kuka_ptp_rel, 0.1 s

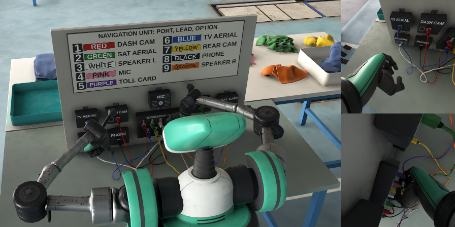R joints 106 29 -99 74 -82 65 -29, 658 -46 129, 34 76 -55, -5 -57 -82, 0, tips 16 36 105, 19 57 108, 6 46 63, -10 43 56, -22 41 51. L joints 120 84 -98 131 -102 75 -84, 460 247 190, 5 -48 -88, -78 -57 26, 12, tips 17 -28 106, 18 -66 108, 6 -44 74, -10 -40 66, -21 -39 59. Torso joints 204. Base. Camera -833 368 1272, 79 -23 -57, -25 -97 3

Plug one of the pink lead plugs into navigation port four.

R: PTP_REL {A1 0.02, A2 0.13, A3 -0.02, A4 0.25, A5 -0.06, A6 -0.03, A7 0.12}
R: GRIP(0.0)
R: SET_thumb({thumb_x -1.1, thumb_y -8.1, thumb_z 5.6})
R: SET_index({index_x -1.9, index_y 8.9, index_z 5.0})
R: SET_middle({middle_x 0.1, middle_y -0.9, middle_z 3.6})
R: SET_ring({ring_x 0.1, ring_y -0.5, ring_z 2.1})
R: SET_little({little_x 0.1, little_y -1.0, little_z 1.9})
